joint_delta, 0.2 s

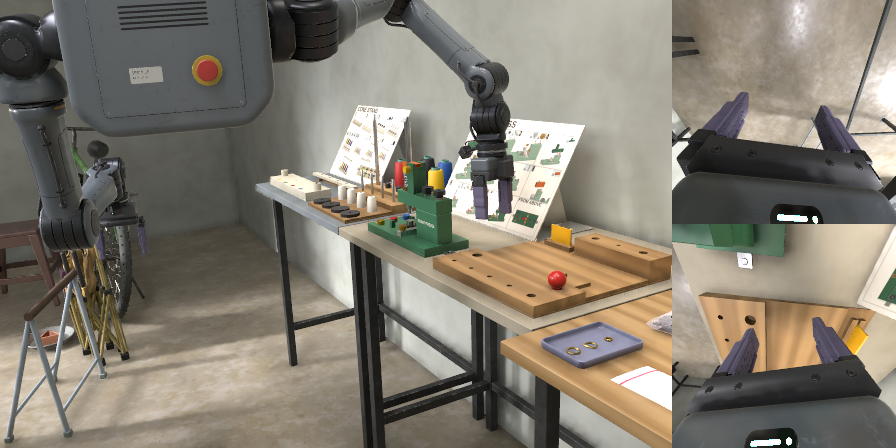R joints 110 39 121 106 41 9 -82, 130 -644 906, -10 1 -100, 49 -87 -6, 76. L joints 7 0 -4 95 2 -102 2, 469 220 821, 0 0 -100, 0 100 0, 94. Torso joints 479. Base. Camera -1126 -71 1268, 95 -16 -26, -19 -98 -7

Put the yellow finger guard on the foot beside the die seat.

R447494497470504443368500 L500500500500500500500500 B500500500
